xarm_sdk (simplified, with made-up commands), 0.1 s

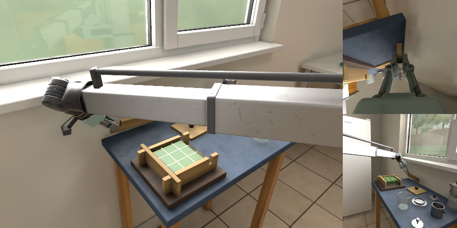R 451 -895 76, -65 -23 -72, -1 -95 31, 11. Base. Camera 695 -236 492, -53 -70 -48, -80 59 2
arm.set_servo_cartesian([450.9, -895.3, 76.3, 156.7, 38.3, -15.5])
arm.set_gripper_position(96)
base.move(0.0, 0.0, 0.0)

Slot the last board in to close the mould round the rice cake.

arm.set_servo_cartesian([423.1, -881.3, 129.9, 167.6, 23.9, -6.2])
arm.set_gripper_position(1)
base.move(-0.2, 0.0, 0.0)
